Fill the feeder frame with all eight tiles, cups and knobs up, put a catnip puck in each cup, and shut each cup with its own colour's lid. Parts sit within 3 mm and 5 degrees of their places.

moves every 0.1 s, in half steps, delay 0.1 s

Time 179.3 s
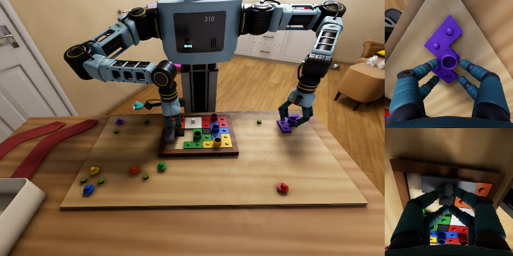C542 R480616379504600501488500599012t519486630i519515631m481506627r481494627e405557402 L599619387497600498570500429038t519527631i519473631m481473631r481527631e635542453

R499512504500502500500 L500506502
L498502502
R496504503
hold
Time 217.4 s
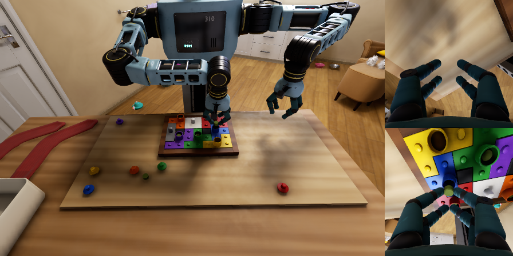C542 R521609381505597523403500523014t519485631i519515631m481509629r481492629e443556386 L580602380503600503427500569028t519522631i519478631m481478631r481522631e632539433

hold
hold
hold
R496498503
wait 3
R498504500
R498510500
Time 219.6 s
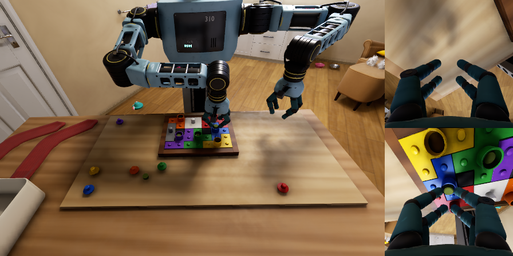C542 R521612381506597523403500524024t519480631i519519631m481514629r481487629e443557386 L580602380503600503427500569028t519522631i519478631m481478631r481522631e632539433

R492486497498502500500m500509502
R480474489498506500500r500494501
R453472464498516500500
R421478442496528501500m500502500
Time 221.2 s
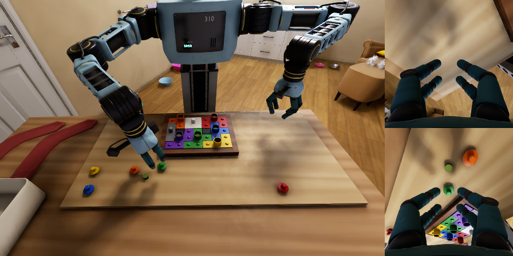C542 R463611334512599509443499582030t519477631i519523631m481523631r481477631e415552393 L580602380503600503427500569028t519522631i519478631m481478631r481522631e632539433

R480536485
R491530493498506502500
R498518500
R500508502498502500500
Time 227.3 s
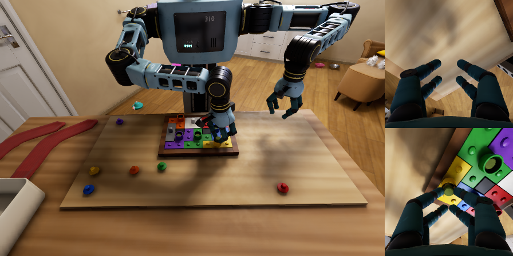C542 R524613362512599507448500585015t519485631i519515631m481508629r481491629e446556386 L580602380503600503427500569028t519522631i519478631m481478631r481522631e632539433

hold
hold
R496500503
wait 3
Rt500504499i500495499
Rt500501500i500498500
R498498500500502500500t500499500i500501500m500501500r500499500
Rt500497500i500503500m500504500r500496500
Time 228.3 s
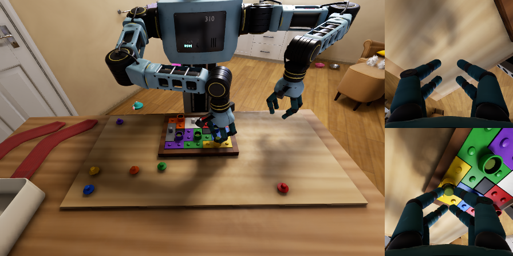C542 R524613362512599507448500585016t519484631i519516631m481508629r481491629e445556386 L580602380503600503427500569028t519522631i519478631m481478631r481522631e632539433

Rt500495499i500505499m500506500r500494500
R496498503t500494499i500506499m500510501r500491501
R490486501t500496500i500504500m500510502r500492502
R477476497498498500500r500494501
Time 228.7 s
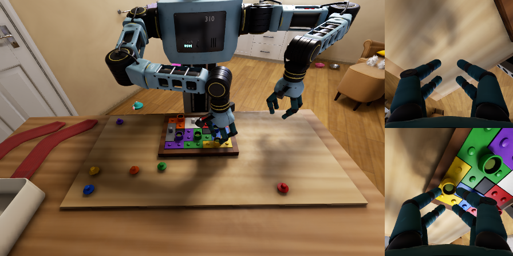C542 R523612361512599507449500586028t519478631i519522631m481517630r481483630e445556386 L580602380503600503427500569028t519522631i519478631m481478631r481522631e632539433

R441472484r500496501
R405478473498498502500m500502501
R373488461499500504500m500502500
R357496458497500505500
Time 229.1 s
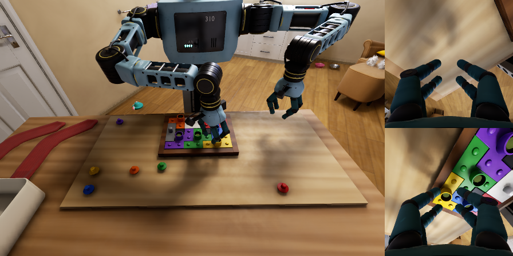C542 R511608357511599506448500585029t519478631i519523631m481521631r481479631e435553386 L580602380503600503427500569028t519522631i519478631m481478631r481522631e632539433

R348500455497500507500
R346500455
R346500455499500506500
R346500457497500507500r500499500
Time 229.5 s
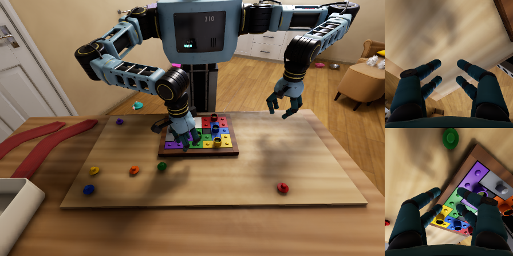C542 R485609349508600505448500585029t519478631i519523631m481522631r481479631e418552392 L580602380503600503427500569028t519522631i519478631m481478631r481522631e632539433

R350500457497500507500
R355502458497500507500
R371508462
R393516469497500505500
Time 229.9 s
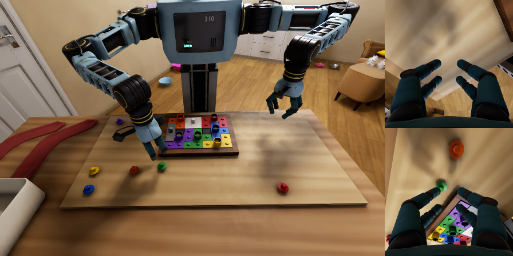C542 R461609341506600503448500585029t519478631i519523631m481522631r481478631e408550398 L580602380503600503427500569028t519522631i519478631m481478631r481522631e632539433

R422528479
R450534487
R473534496
R488526498498500502500
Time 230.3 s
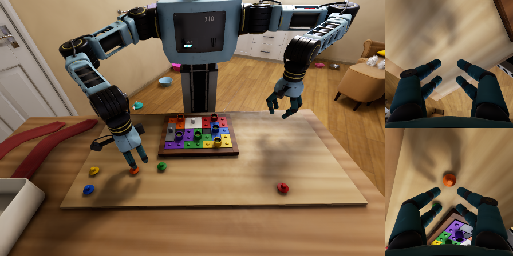C542 R451614338504600502448500585029t519478631i519523631m481522631r481478631e405552400 L580602380503600503427500569028t519522631i519478631m481478631r481522631e632539433

R496516501
hold
hold
hold
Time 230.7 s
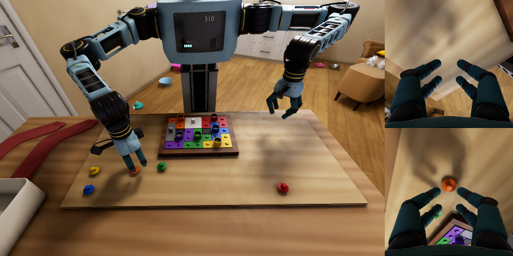C542 R450616338504600502448500585029t519478631i519523631m481522631r481478631e405552400 L580602380503600503427500569028t519522631i519478631m481478631r481522631e632539433

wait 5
R503508504t500502499i500497499m500497499r500502499e503496495
R503516504t500505499i500493498m500494499r500506499
R503522504t500501500i500498500m500498500r500501500
R500520502t500503499i500495499m500495499r500505499
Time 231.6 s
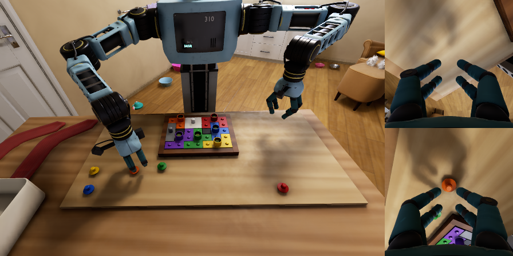C542 R451618338504600502448500585022t519480630i519519630m481519630r481481630e406552400 L580602380503600503427500569028t519522631i519478631m481478631r481522631e632539433

R498518502t500501500i500499500m500499500r500501500
R498514502t500503499i500495499m500495499r500505499
Rt500499501i500502501m500503501r500498501
Ri500503501m500503501
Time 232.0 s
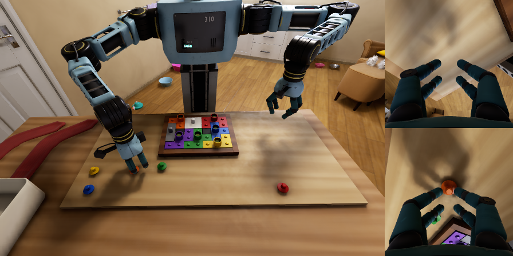C542 R450621338504600502448500585017t519482630i519516630m481516630r481484630e406553400 L580602380503600503427500569028t519522631i519478631m481478631r481522631e632539433

hold
hold
Rt500504500i500496500m500496500r500504500
hold
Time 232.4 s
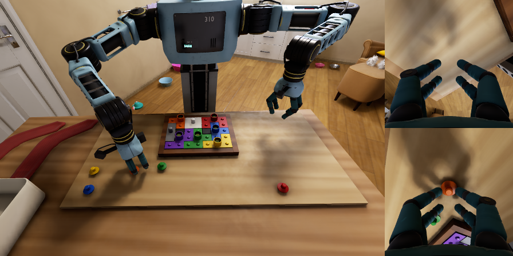C542 R450621338504600502448500585021t519481631i519519631m481518631r481482631e406553400 L580602380503600503427500569028t519522631i519478631m481478631r481522631e632539433

Rt500505500m500496500
Rt500505500i500496500m500496500r500504500
R500498502500498500500t500504500i500496500m500496500r500504500
Rt500501500i500499500m500499500r500501500
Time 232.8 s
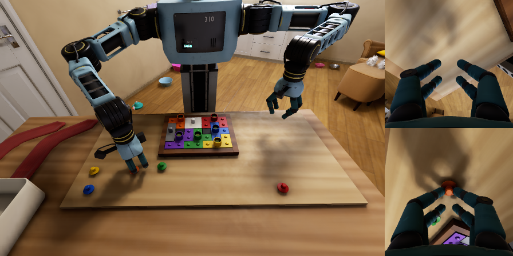C542 R450621338504600502448500585011t519487631i519514631m481513631r481487631e406553400 L580602380503600503427500569028t519522631i519478631m481478631r481522631e632539433

R500488502500500500500t500503498i500495498m500496498r500504498
R500478502500502500500i500494497m500496498
R500462502t500505498i500493497m500495498r500505498
R500456502
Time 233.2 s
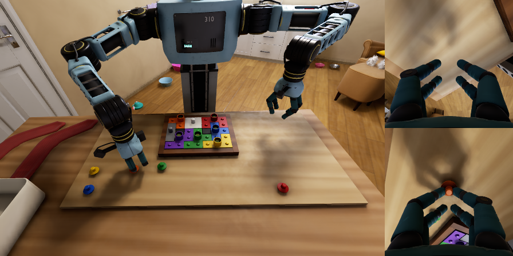C542 R451619338504600502448500585010t519487630i519513630m481509629r481490629e406552400 L580602380503600503427500569028t519522631i519478631m481478631r481522631e632539433

R498458502i500494498r500502500
R498468502t500504499m500499500
R498480502
hold
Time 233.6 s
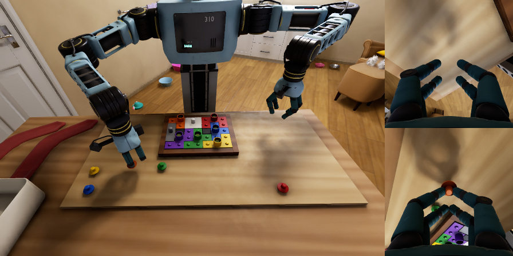C542 R451613338504600502448500585010t519488631i519514630m481508629r481492629e405550400 L580602380503600503427500569028t519522631i519478631m481478631r481522631e632539433

R500496502
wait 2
R508482515
R521466531
R544460567
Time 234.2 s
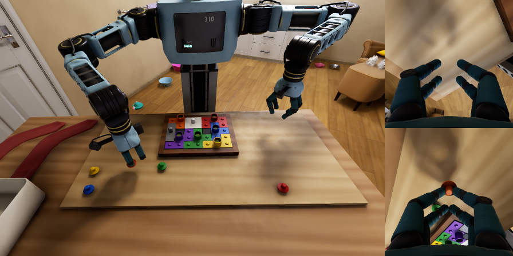C542 R451611339504600502448500585010t519488631i519514630m481508629r481492629e404549401 L580602380503600503427500569028t519522631i519478631m481478631r481522631e632539433

R565470600
R583484628
R590494639
R593498642
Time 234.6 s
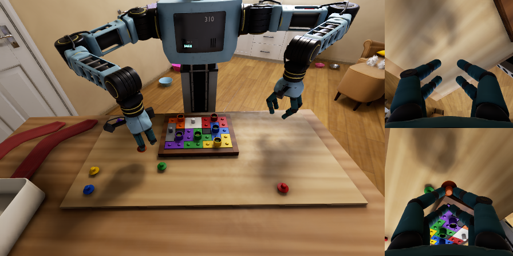C542 R462606355503600501448501585010t519488631i519514630m481508629r481492629e401549404 L580602380503600503427500569028t519522631i519478631m481478631r481522631e632539433

R593500642
R593500640504500499500
R590500639e540508468
R582500626e546512465
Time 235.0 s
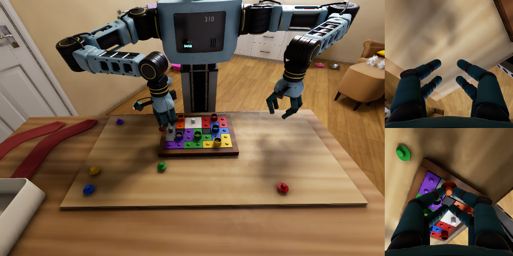C542 R477606378503600501448501585010t519488631i519514630m481508629r481492629e404551401 L580602380503600503427500569028t519522631i519478631m481478631r481522631e632539433

R572500611e550514465
R557502589e546514469
R542504569
R527510545
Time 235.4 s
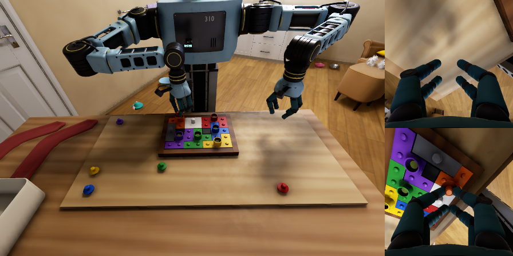C542 R488606394503600501448500585010t519488631i519514630m481508629r481492629e410552397 L580602380503600503427500569028t519522631i519478631m481478631r481522631e632539433

R514512526
R506510513
hold
hold
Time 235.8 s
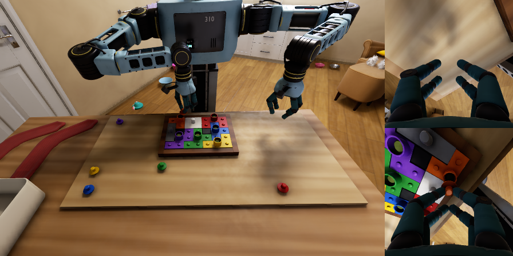C542 R492608400503600502448500585010t519488631i519514630m481508629r481492629e414554395 L580602380503600503427500569028t519522631i519478631m481478631r481522631e632539433

hold
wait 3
R492500499
R485502496
R481504493
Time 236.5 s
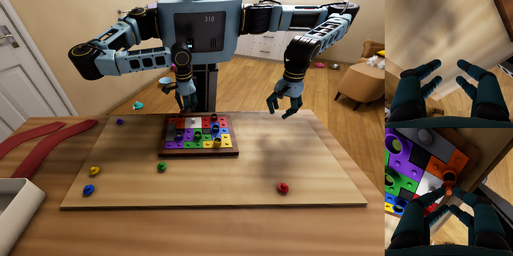C542 R491608400504600502448500585010t519488631i519514630m481508629r481492629e413554395 L580602380503600503427500569028t519522631i519478631m481478631r481522631e632539433

R481504493
R485506494
R490506497
R494510499
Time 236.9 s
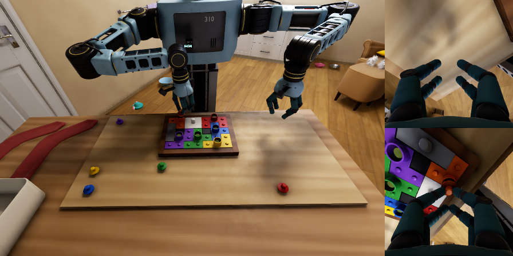C542 R489609399504600502448500585010t519488631i519514630m481508629r481492629e410554397 L580602380503600503427500569028t519522631i519478631m481478631r481522631e632539433

R498512500
R500514502
R500512502
R498508502
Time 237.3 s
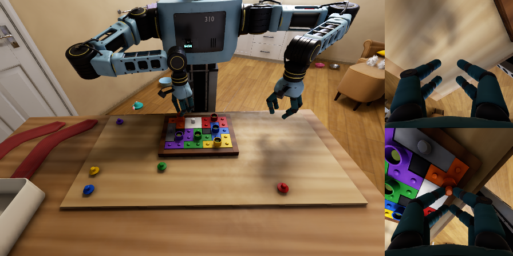C542 R488611398503600502448500585010t519488631i519514630m481508629r481492629e410555397 L580602380503600503427500569028t519522631i519478631m481478631r481522631e632539433

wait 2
Rt500503499i500495499
Rt500501500i500498500
Rt500499500i500501500m500501500r500499500
R498502502500502500500t500497500i500503500m500504500r500496500
Rt500495500i500505500m500506500r500494500
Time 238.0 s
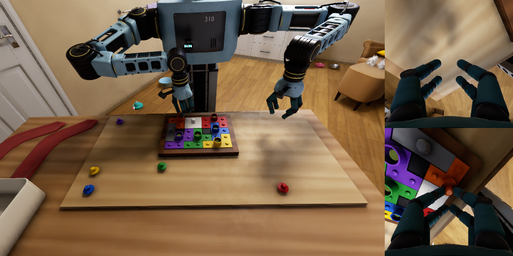C542 R488612398503600502448500585012t519487631i519515631m481508629r481492629e410555397 L580602380503600503427500569028t519522631i519478631m481478631r481522631e632539433

R498498502t500494500i500506500m500508501r500492501
R500480502t500495500i500503500m500507502r500493502
R496464501500498500500m500506502r500494502
R481456495t500499500
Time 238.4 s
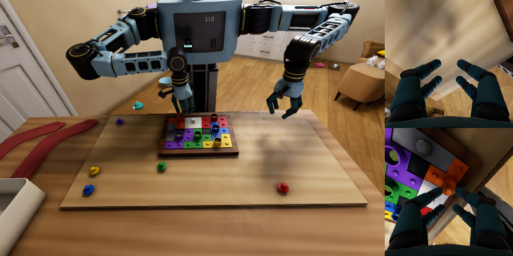C542 R488610398503600502449500586023t519480631i519520631m481517630r481483631e410554397 L580602380503600503427500569028t519522631i519478631m481478631r481522631e632539433

R458462486500498498500
R419474471502500498500m500502500
R386484464501500496500r500499500
R361492463503500495500m500501500
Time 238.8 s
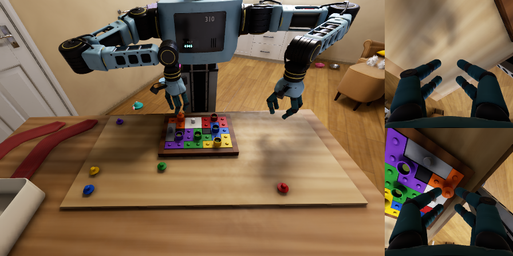C542 R478605394505600503448500585023t519480631i519520631m481519631r481481631e399550405 L580602380503600503427500569028t519522631i519478631m481478631r481522631e632539433

R350496471
R346498485504500497500
R347500501502500498500
R348500524502500498500
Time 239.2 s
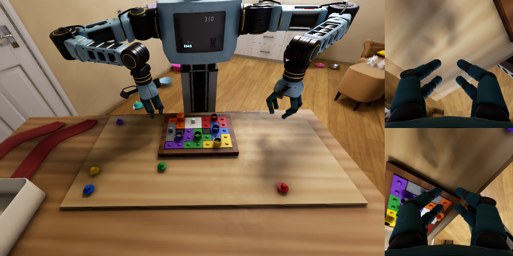C542 R453604390508600505448500585023t519480631i519520631m481520631r481481631e384545429 L580602380503600503427500569028t519522631i519478631m481478631r481522631e632539433

R352500541501500496500
R360504554
R373510558504500497500
R397526555e508474612
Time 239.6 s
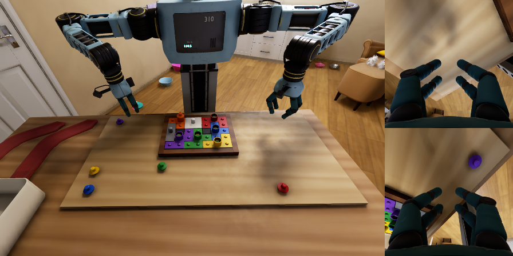C542 R429605397511599505448501585023t519480631i519520631m481520631r481481631e380538456 L580602380503600503427500569028t519522631i519478631m481478631r481522631e632539433

R422540545504500499500
R450548531502500500500
R472548518
R487540510500500500500
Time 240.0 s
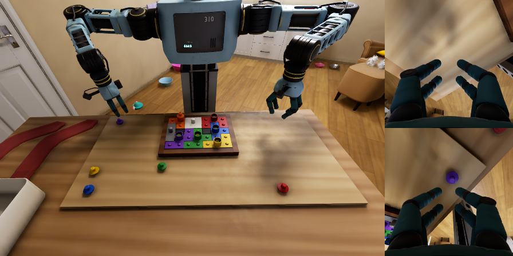C542 R418612403512599507448500585023t519480631i519520631m481520631r481481631e381536466 L580602380503600503427500569028t519522631i519478631m481478631r481522631e632539433

R495530505
R499516504500500500500
R500506502
hold
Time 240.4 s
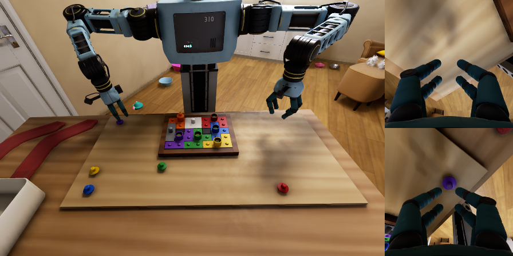C542 R418616404512599507448500585023t519480631i519520631m481520631r481481631e381536465 L580602380503600503427500569028t519522631i519478631m481478631r481522631e632539433

hold
R500508502
R499516504
R499522504
R501522504
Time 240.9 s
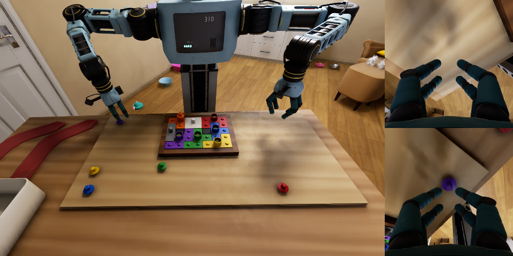C542 R417618404512599507448500585023t519480631i519520631m481520631r481481631e381536465 L580602380503600503427500569028t519522631i519478631m481478631r481522631e632539433

R500518502
R500514502
hold
hold
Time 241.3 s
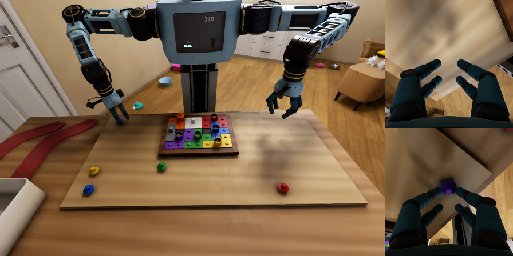C542 R417621404512599507448500585023t519480631i519520631m481520631r481481631e381536464 L580602380503600503427500569028t519522631i519478631m481478631r481522631e632539433

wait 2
Rt500509500i500495500m500496500r500505500
hold
R500500502500498500500t500504500m500496500r500505500
Rt500503500i500495500m500496500r500505500
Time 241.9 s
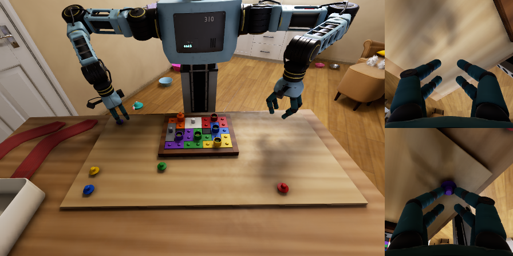C542 R417621404512599507448500585013t519487631i519516631m481517631r481484631e380536464 L580602380503600503427500569028t519522631i519478631m481478631r481522631e632539433

Rt500499500i500501500m500496500r500504500
R500498502t500501500i500499500m500499500r500501500
R500488502t500503499i500494498m500496499r500505498
R500476502500502500500t500504498i500492497m500496498
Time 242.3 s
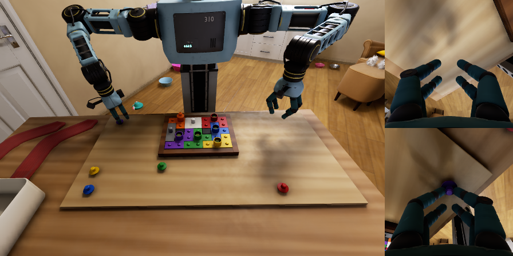C542 R417621404512599508447500585012t519487631i519515631m481513631r481488631e381536464 L580602380503600503427500569028t519522631i519478631m481478631r481522631e632539433

R500464502t500505499m500495498r500505498
R502456502t500505499
R500460502i500494498
R500468502
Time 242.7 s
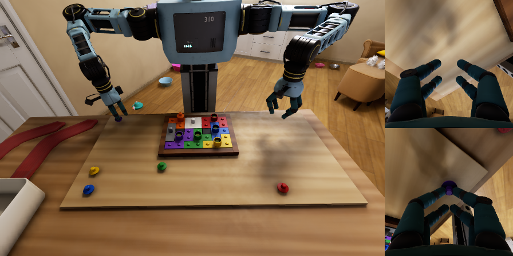C542 R418615404512599507448500585010t519488631i519514631m481509629r481493629e381535466 L580602380503600503427500569028t519522631i519478631m481478631r481522631e632539433

R500482502t500504498
hold
hold
hold
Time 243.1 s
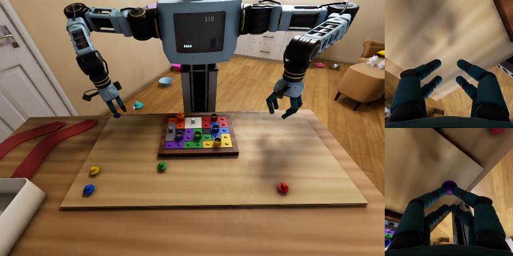C542 R417612404512599507448500585010t519488631i519514631m481509629r481493629e381535467 L580602380503600503427500569028t519522631i519478631m481478631r481522631e632539433

R508474499
R521450493
R553438478
R586444464
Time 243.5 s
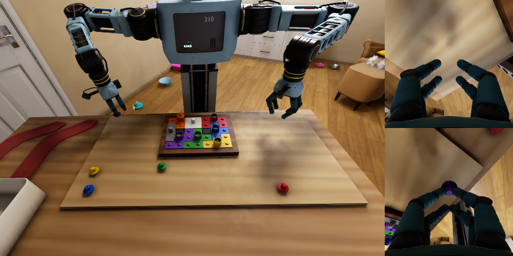C542 R419607403512599507448500585010t519488631i519514631m481509629r481493629e381535466 L580602380503600503427500569028t519522631i519478631m481478631r481522631e632539433

R618464449
R639482442
R649494439e515540320
R653498438e539538317
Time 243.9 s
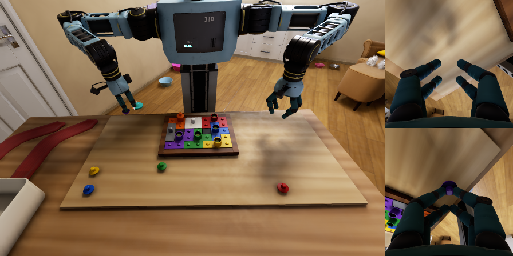C542 R438602395511599508448499585010t519488631i519514631m481509629r481493629e380542442 L580602380503600503427500569028t519522631i519478631m481478631r481522631e632539432

R653498438
R653500438
R653500438
R647500439
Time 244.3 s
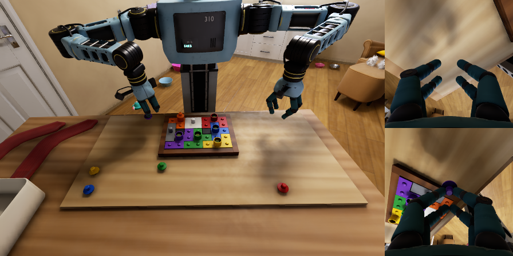C542 R464602384511599508448499585010t519488631i519514631m481509629r481493629e393547413 L580602380503600503427500569028t519522631i519478631m481478631r481522631e632539433

R634504445
R615510453
R584520466
R557526478e548510467
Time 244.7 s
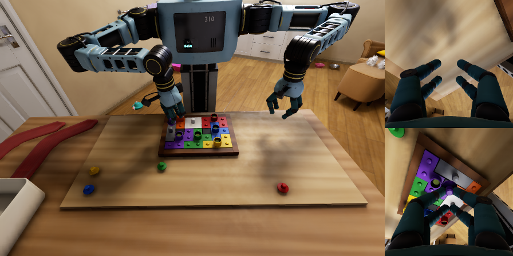C542 R486603375511599508448498585010t519488631i519514631m481509629r481493629e409550397 L580602380503600503427500569028t519522631i519478631m481478631r481522631e632539433

R531528488e526510484
R513526494e509506495
R502518498
hold
